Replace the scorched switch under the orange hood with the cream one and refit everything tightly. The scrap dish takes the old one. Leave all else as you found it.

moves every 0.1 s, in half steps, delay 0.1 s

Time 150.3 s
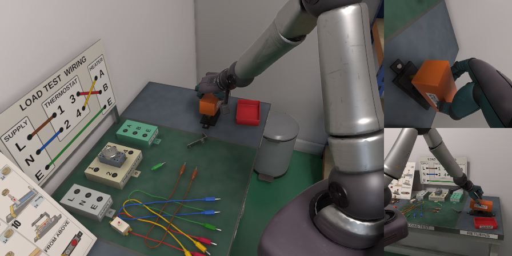C542 R511654457520582553407500536048t515521624i524584625m507584625r490543556l478542551e556541374

hold
hold
hold
R490488503502500500500
R475480509504500499500t506549476
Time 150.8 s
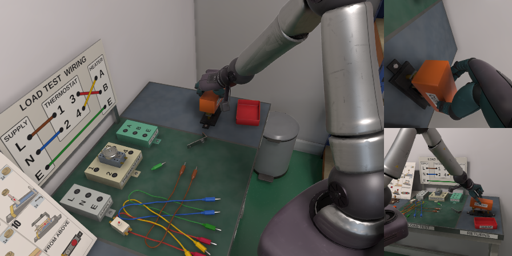C542 R511652457520582553407500536048t515521624i524584625m507584625r490543556l478542551e557540373

R446478521506500499500
R423484532508500499500
R402492541508500497500
R391496546510500497500
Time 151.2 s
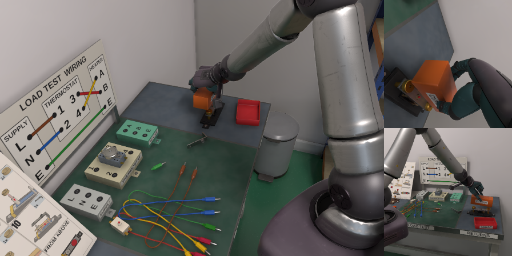C542 R504649460521581555407499536048t515521624i524584625m507584625r490543556l478542551e550541372

R385500549510500497500
R389504546510498499500
R404518540510498499500
R425532532
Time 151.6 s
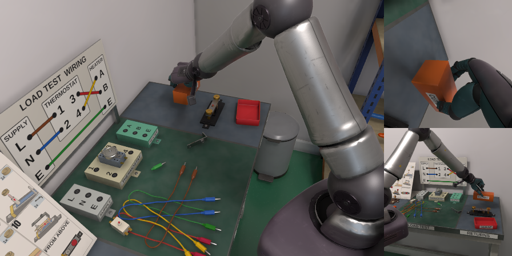C542 R486649469523577559407500536048t515521624i524584625m507584625r490543556l478542551e533549373

R454544520506500499500
R477550509
R494554503
R500552500
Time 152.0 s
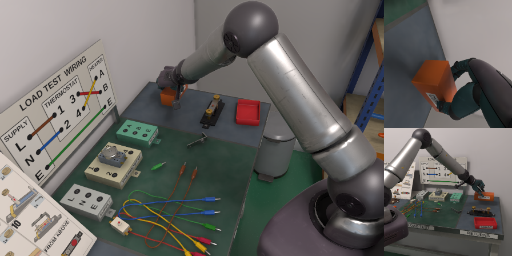C542 R475656473523575562407499535048t515521624i524584625m507584625r490543556l478542551e522558374

R502544500
R502532500
R502518500
hold
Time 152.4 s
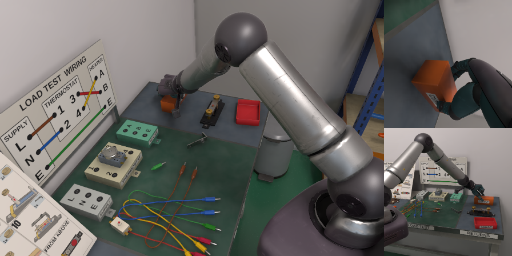C542 R475664473523575562406499535048t515521624i524584625m507584625r490543556l478542551e519563376

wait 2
R504498498
hold
Rt503527492i499486499m499485498
R502498500t500501500i500499500m500499500
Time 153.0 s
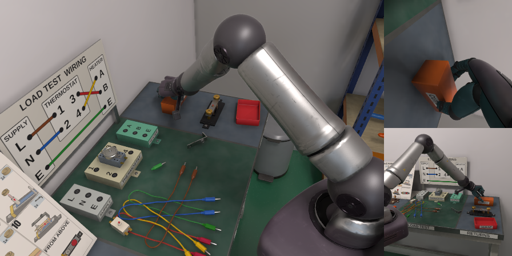C542 R475665473523575562406499535048t515521624i524584625m507584625r490543556l478542551e519564376

Rt500498500i500502500m500502500
Rt500497500i500504500m500504500
Rt500486499i500510500m500510500r500499502l500499501
Rt500483499i500510500m500510500r501496503l501497503
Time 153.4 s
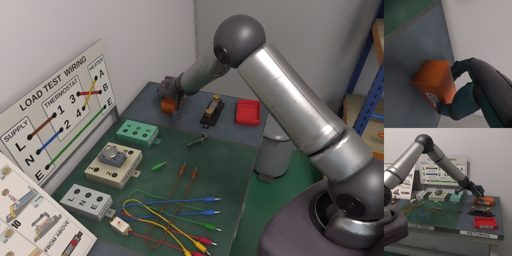C542 R475665474523575562406499535053t516518625i524586625m507586625r490543556l478542551e519564376

Rt499489500i500503500m499504500r500499505l500499504
Rt499498500i500496500m499496500r500499504l501499503
Ri500492500m499492500r500501505l500501504
Rt500502500r500499505l501499504
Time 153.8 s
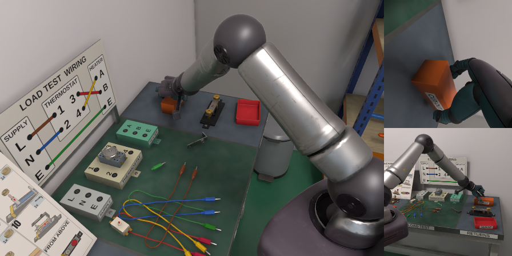C542 R475665474523575562406499535075t515504624i524593625m506594625r490541560l478540555e519564376

Rl501499504
Rt500501500r500500502
Rr500500501
hold
R502492498
R502480498
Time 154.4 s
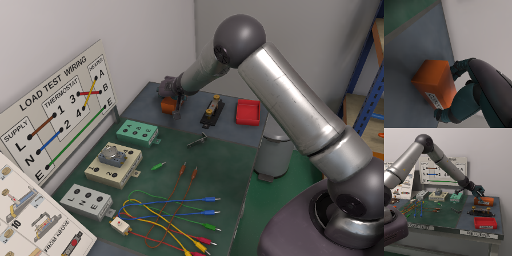C542 R475665474523575562406499535067t515506624i524588625m506588625r490540566l479539559e519564376

R506460497498500500500
R509440495496500502500
R524434485487502506500
R547442470475504509500
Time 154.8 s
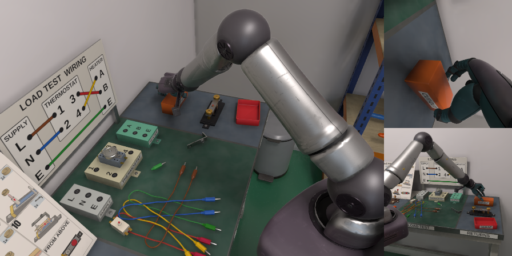C542 R475660473523576561406499535067t515506624i524588625m506588625r490540566l479539559e521560375

R569460453462506515500
R587476441452506518500
R598486431446506523500
R602490429442506523500e680478538
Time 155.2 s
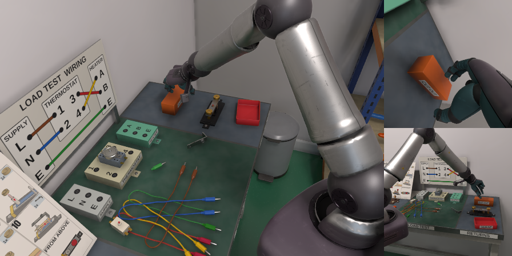C542 R485653466519587546408499539067t515506624i524588625m506588625r490540566l479539559e541550379

R600492429443508525500e667492527
R592494432446506523500e647502518
R576496444456506520500e618508511
R555496459468504516500e584508508
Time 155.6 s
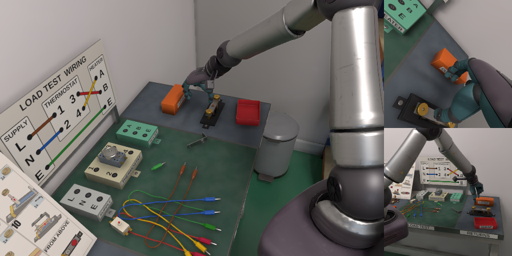C542 R501653453507598516409500542067t515506624i524588625m506588625r490540566l479539559e569547384

R533498476479502511500e549508504
Re523504503
hold
R502500498
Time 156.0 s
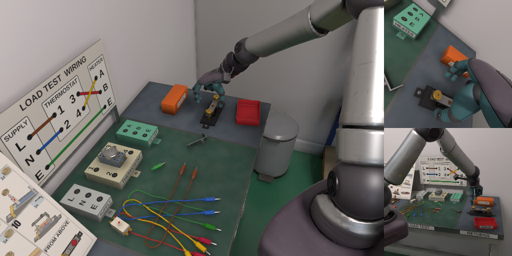C542 R508652447500600501410500544067t515506624i524588625m506588625r490540566l479539559e581548384

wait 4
R502500498
hold
hold
R502500498500508500500t500512500i500488500m500488500
R500500498500518500500
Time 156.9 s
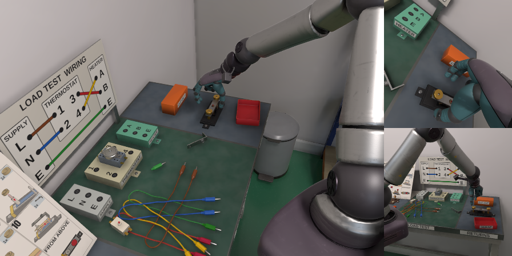C542 R508653447500600501410500544067t515506624i524588625m506588625r490540566l479539559e581548385

R500498498500536500500t500512500i500488500m500488500
R500498500500550500500t500504500
R500498500500564500500t500502500i500495500m500495500
R500500502500572500500t500502500
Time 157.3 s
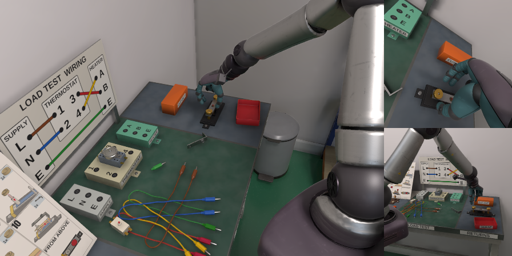C542 R508653447500600500419500558040t515519624i524574626m506574625r490540566l479539559e575544381

R500504502500574500500t501500500i500499500m500499500
R501508504502574500500t501511498i499494499m500494498r500500499l500501499e350488428
R501522504502570500500t500504499i499498499m500498499r500500501l500501500
R501536504502566498500t500501500i500501500m500501500
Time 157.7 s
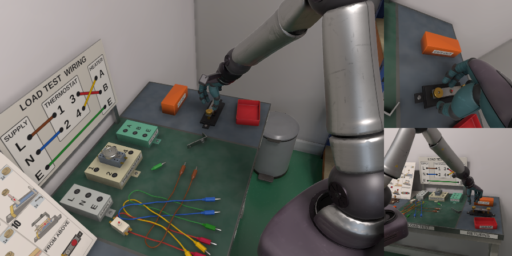C542 R508654447500600499450501586034t515521624i524570625m506570625r490540566l479539559e554539371

R500540502502554498500r500500501l500500501
R500532502502538498500
R502520502502522500500
hold
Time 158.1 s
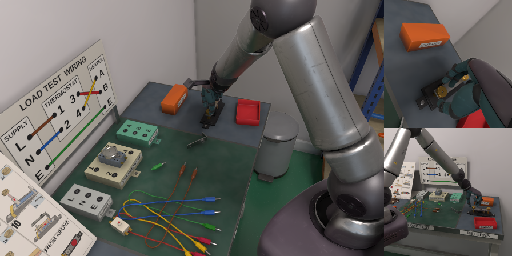C542 R507660448500600500478500598033t515523624i524571625m506571625r490540567l479539560e531544363

R502504500
hold
hold
hold
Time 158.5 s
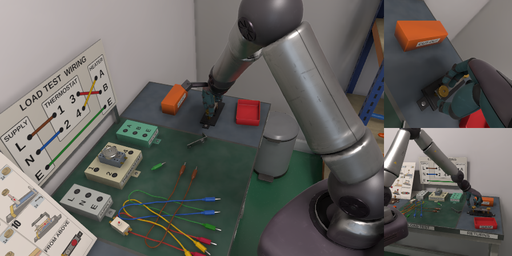C542 R507662448500600500485500599033t515523624i524571625m506571625r490540567l478539560e527546362

R502502502
R502506504
R502510504
R502510502
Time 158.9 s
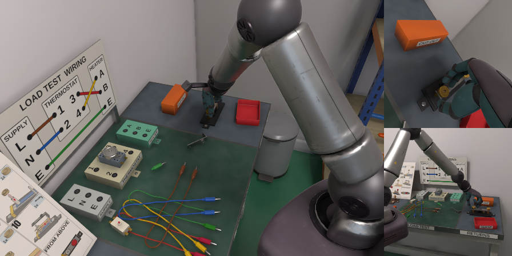C542 R507662449500600500485500599033t515523624i524571625m506571625r490540567l478539560e527546362

hold
R500502498
hold
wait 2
R502502500
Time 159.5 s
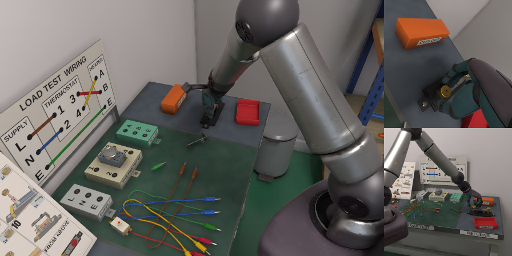C542 R507664449500600500485500599033t515523624i524571625m506571625r490540567l478539560e527547363

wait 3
R502498498t500498500i500502500m501503501
R502494498
Rm501504501
R502494500
Rm499500500
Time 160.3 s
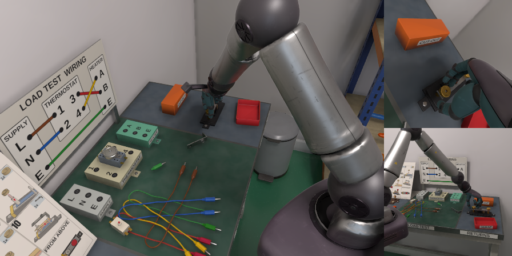C542 R507663449500600500485500599037t515521624i524573625m507573625r490540567l478539560e527547363

hold
hold
Rm500499500
R510498501t500504500i500495500m500495500
R527500503
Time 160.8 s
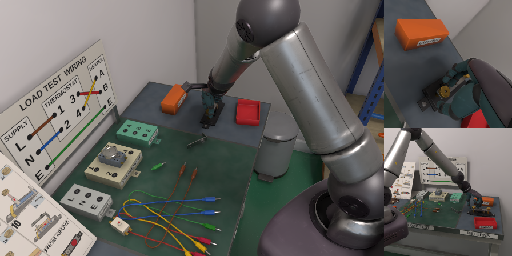C542 R507663449500600500485500599037t515521624i524573625m506574625r490540567l478539560e527547363

R533500492t500504500i500495500m500495500
R528500470t500500501i500499500m500499500
R501500458t501513497i499493498m500493497r500500498l500500499
R465500460t503530490i498482495m500485494r500500497l501500497
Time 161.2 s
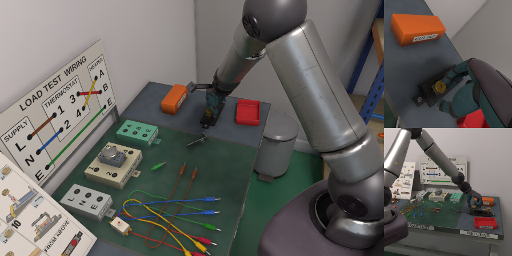C542 R511663448500600500485500599029t515525624i524570626m506568626r490540567l478539560e530545363

R441502481t505540481i496470491m499480491r500500497
R432502507t503527486i497468491m499487494r500500497l501501497
R443502527t497476508i500490499m501513506r500500502l500500502
R458502552t499472508i500490498m503517507r500500502l500500502
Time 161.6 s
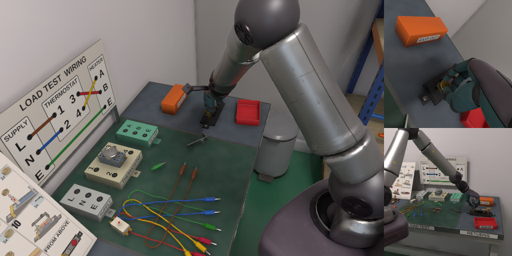C542 R508663446501600500487500599001t516548617i523575626m504553619r490540563l479540557e524547359

R479504559t499470508i500491498m504523507l500499503
R506508550t501472506m504526507r500500501
R561508517t501486501i500501500m501506501
R572496483t499496500i500502501m499496499
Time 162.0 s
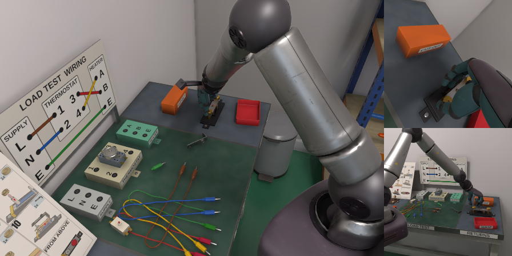C542 R504663453500600500485500599037t516516626i524564624m508573626r490540565l479539559e525549365

R553494455t497505500i500503501m499492499
R530498438t499511500m497486497
R500500437t500513499m493477495
R469502449t500511499m491466492
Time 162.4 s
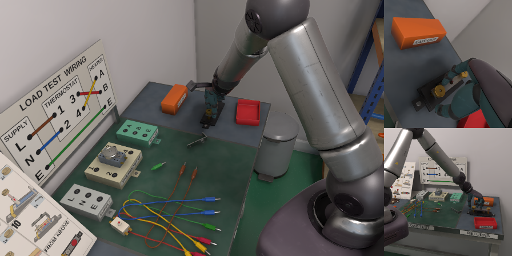C542 R510663449499600501483499598049t515515626i524567625m515593629r490540566l479539560e532545365

R439502479i499492499m497488496
R433504510i499484498m500501501
R442504534i499482497m501506503
R458504550i499483497m501511506
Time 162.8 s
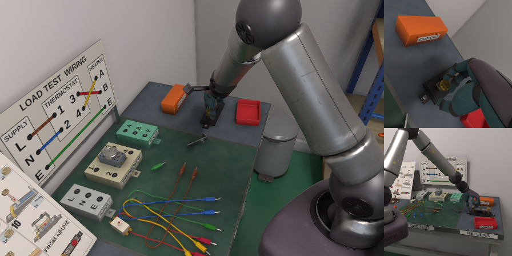C542 R509663446501600501487500599026t515526625i524576627m504557621r490540566l479539560e525547359

R480502553i499487497m502518508
R506498546m502527511
R538500517t502505499i500503501m503518505
R565496488t501511498i500507502m501501499
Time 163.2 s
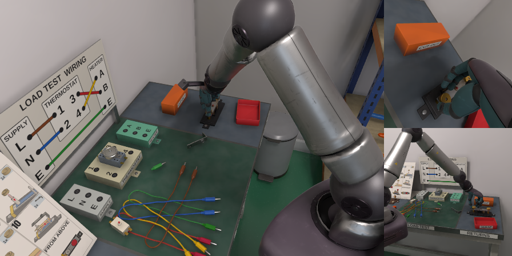C542 R505663452500600500485500599031t514517626i523559623m506568626r490540566l479539560e525549365

R554496461t498515498i501507502m499494498
R535498443t497515498i500504501m496489497
R505498443t499508498m492481495
R474500453t499499500m491471493
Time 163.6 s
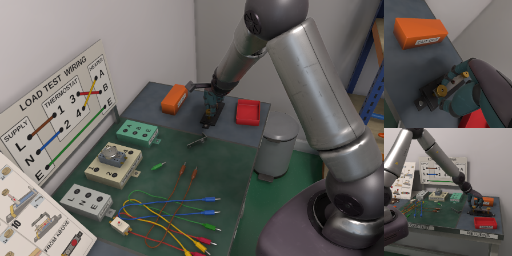C542 R509663449499600501482499598034t515529624i524567626m514589629r490540566l479539560e532545365

R454500474t500496501m491462491
R448500501t500495501i500491498m494455488
R468500534m496463486
R489504556i500499499m499470486
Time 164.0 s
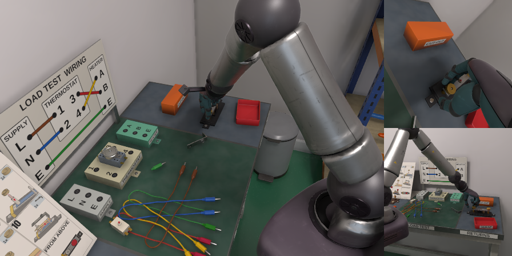C542 R504662445499600501484499599028t515528624i524567626m506575627r490540566l479539560e525546359

R523500556i500501500
R556498541i500502501m500491495
R575496517m500499500
R575498485m500509506
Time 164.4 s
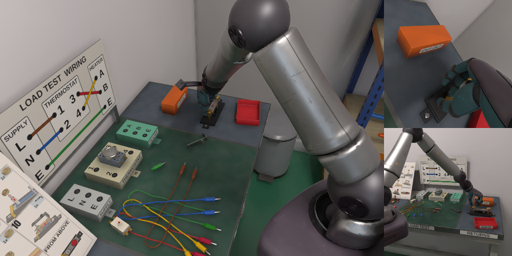C542 R504663453500600500484500599017t521524625i524566625m505547614r490540566l479539560e525549365

R559498460t486504500m501517509
R525498444t487510499m502516508
R481500442t497503500m502511505
R448500456t501500500m501505502
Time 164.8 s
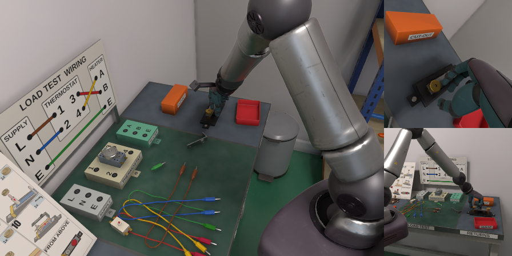C542 R514663448500600500485500599023t514526625i524567626m506562623r490540566l479539560e531545364

R431500482
R422502508i501490498
R443502531i500484498
R478502551i500493499m501491498
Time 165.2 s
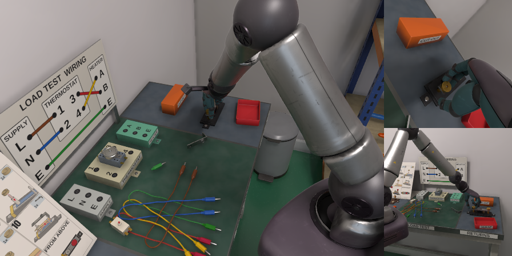C542 R506663446500600501486499599031t515527625i524571626m505575627r490540566l479539560e524547359

R518498544i500499500
R539498509i500503500m500499500
R540498481m500501500
R529498478
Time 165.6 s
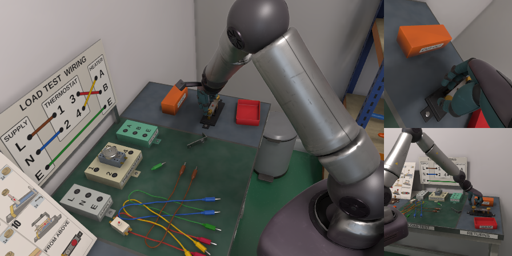C542 R504663451500600500485500599025t518526625i524565625m506566625r490540566l479539560e524549363

Rt497502499
Rt499501500
hold
hold
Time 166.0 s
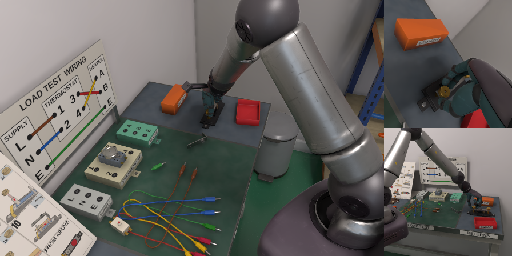C542 R507663449500600500485500599025t515527624i524567625m506567625r490540566l479539560e527547363

R516498500
R530498498
R532498482
R516498464
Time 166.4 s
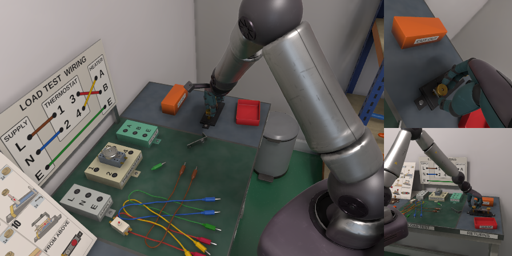C542 R510663449500600500485500599025t515527625i524567625m506567625r490540566l479539560e528546363

R483500460
R454500470i499495500
R437502494i499488499
R440502520i499484498
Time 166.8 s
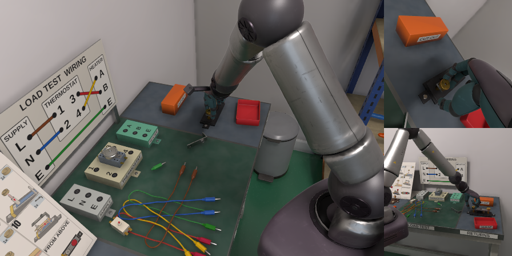C542 R508663445500600501486499599033t515527625i525578627m505571626r490540566l479539560e527545360

R463504539i499486497m501492498
R501500554i500498500m500491498
R538498548i500503501m500498500
R562498530i500505501
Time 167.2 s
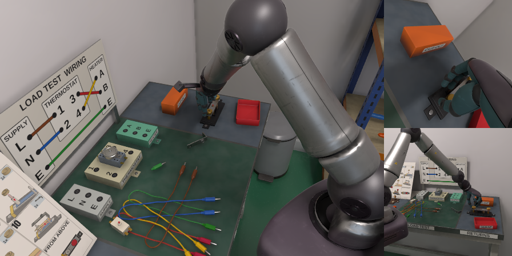C542 R503663451500600500485500599023t515527625i524563625m506566625r490540566l479539560e522549362

R568498499
R567498473t491505499m500501500
R539496455t490511498
R499500442t497505499
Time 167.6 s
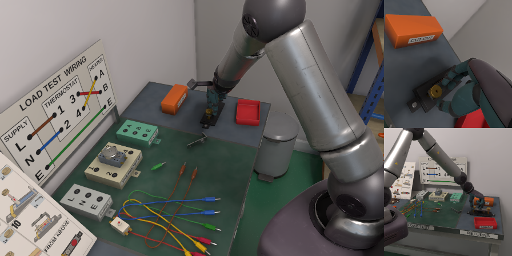C542 R513663451500600500485500599027t515525625i524567625m506567625r490540566l479539560e530547366

R463500450t500501500
R442500469t502499500
R431502495i501493499
R440502518i500485498
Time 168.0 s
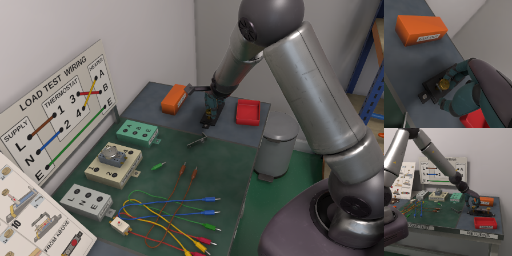C542 R510663445500600501486499599031t514527624i523579627m506567625r490540566l479539560e527545360

R463502539i499488498m501492498
R501500554i500498500m501492498
R539498550i500502500m500498499
R562498528
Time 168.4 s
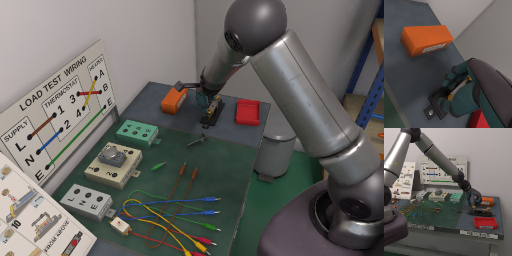C542 R502663451500600500485500599023t515527624i524564625m506566625r490540566l479539560e522550361

R568498497i500502500m500501500
R567498473t490504499
R539498457t488510499
R499500442t496505499
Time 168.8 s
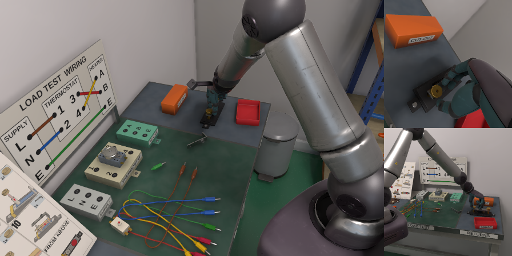C542 R513663451500600500485500599027t515525624i524567625m506566625r490540566l479539560e530547366

R463500450t500501500
R442498469t502499500
R429500495i501493499
R440502518i500486498
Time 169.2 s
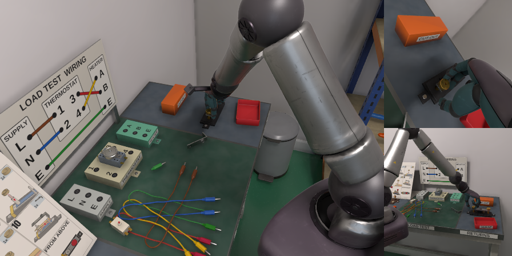C542 R509663445500600501486499599032t514527624i524577627m506570626r490540566l479539560e527545360

R464502537i499489498
R503500554i500498500m500493499
R539498550i500502500m500498500
R556498529m500500501
